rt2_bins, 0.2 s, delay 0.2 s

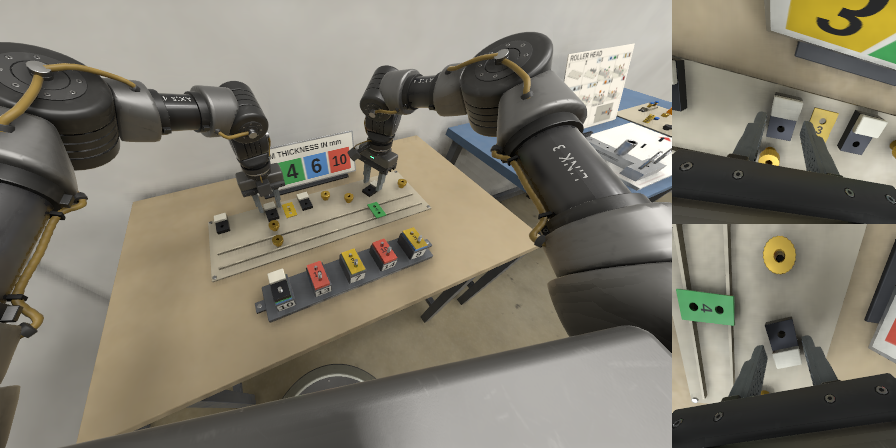R 659 -228 890, 0 0 -100, 84 54 0, 43. L 613 100 891, 1 0 -100, 25 -97 0, 42. Base. Head -10 50. Camera 125 -14 1364, 63 -11 -77, -17 -99 0

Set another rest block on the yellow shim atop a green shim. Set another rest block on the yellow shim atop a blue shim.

0 128 128 125 128 128 128 157 128 128 125 128 128 128 158 128 128 128 128 128
